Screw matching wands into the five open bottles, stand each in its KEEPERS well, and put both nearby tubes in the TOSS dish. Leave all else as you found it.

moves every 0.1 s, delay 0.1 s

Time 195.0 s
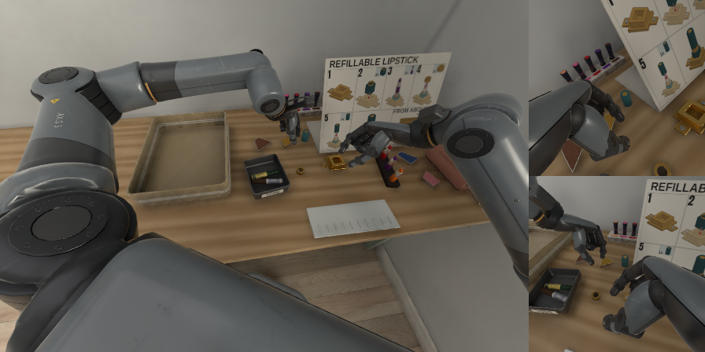C554 R555585328445582484491513599017t517523624i526569625m506544575r487541566e616584236 L523597363532593482475490404011t517473623i525435625m506457575r487460566e415545323 E522554

L465473508498507493500
L462472500499506495500
L462473496499505497500
L465475495498504497500
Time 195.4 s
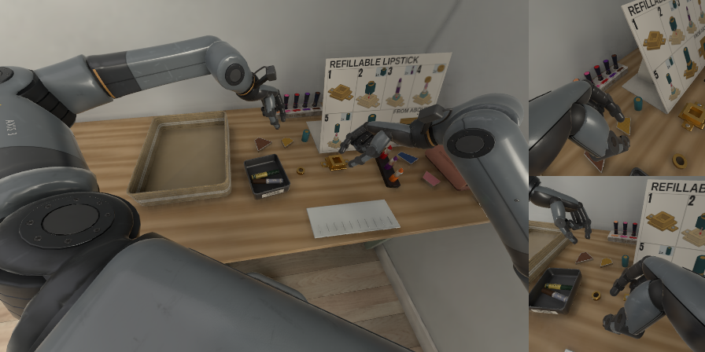C554 R555585328445582484491513599017t517523624i526569625m506544575r487541566e616584236 L507585364537590476465490407011t517473623i525435625m506457575r487460566e401539311 E522554

L473481496498503497500
L487491499
hold
hold
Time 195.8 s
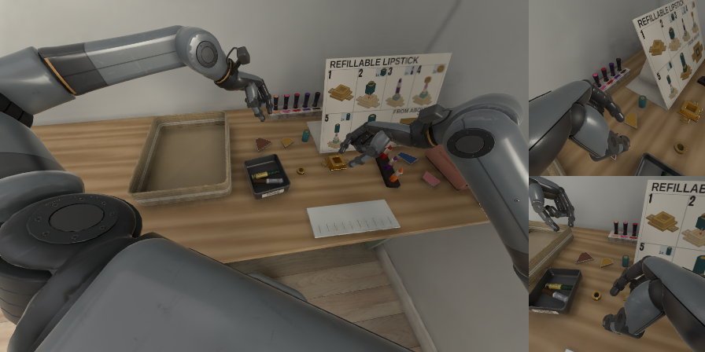C554 R555585328445582484491513599017t517523624i526569625m506544575r487541566e616584236 L500579363539588474462490408011t517473623i525435625m506457575r487460566e397536306 E522554

hold
hold
L499500499
hold
